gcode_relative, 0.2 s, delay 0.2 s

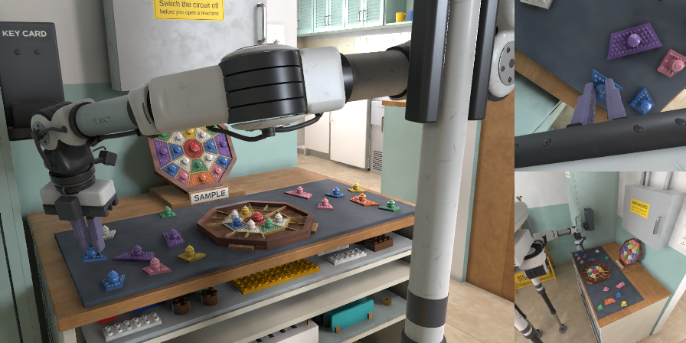R 476 583 57, 19 -9 -98, -45 -89 -1, 15. Base. Camera -309 513 365, 93 -29 -24, -30 -95 -3

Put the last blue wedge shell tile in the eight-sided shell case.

G91 G1 X12.4 Y-41.5 Z8.9 A0.1 B0.0 C-0.2 S0.4
